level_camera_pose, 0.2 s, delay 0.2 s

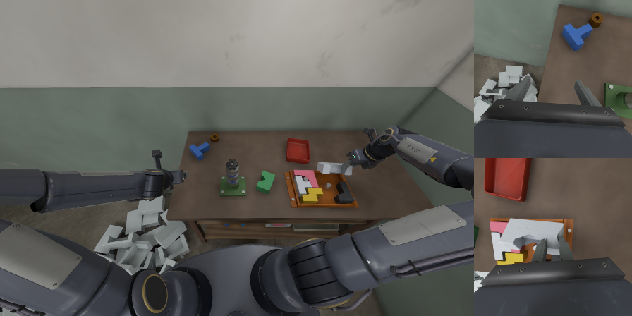R 474 582 429, -12 96 24, 99 9 10, 23. L -260 584 387, -8 77 64, 99 0 12, 90. Camera 701, 0 77 63, 100 0 0
R619645357488596524599509510023 L435646347492577564599500512090

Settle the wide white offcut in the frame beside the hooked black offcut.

R619647356489584553599505513022
